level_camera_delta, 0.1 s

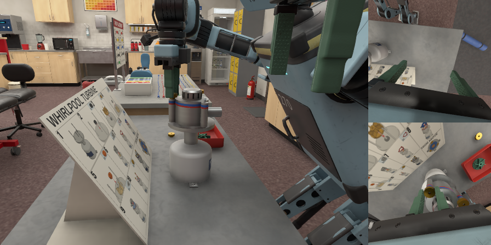R -30 128 623, 0 100 -1, 34 1 94, 27. L 123 27 260, 0 100 0, -4 0 -100, 110. Base. Camera 375, 0 32 95, 100 -1 0

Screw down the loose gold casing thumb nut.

R500500500500551500489 L500500500 B500500500
